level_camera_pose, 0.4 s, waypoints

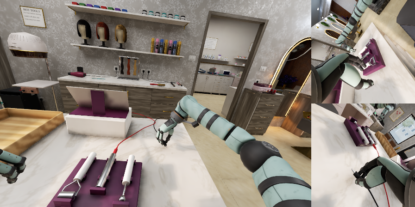R 75 359 443, -1 100 3, -92 0 -39, 8, tips 13 27 105, 19 48 105, 5 47 105. L -286 248 155, -6 97 24, -91 5 -41, 38, tips 13 -14 105, 20 -65 105, 5 -65 106. Base. Camera 1282, 4 36 93, 99 -10 0
R519590361499600503408500461008t500500500i500500500m500500500 L429562289494597524409505459038t500500500i500500500m500500500 B500500500

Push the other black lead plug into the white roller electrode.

R505582358489597521405496468000t501516495i499493497m499491496 L435566296498598518407504464039t500501500i500499500
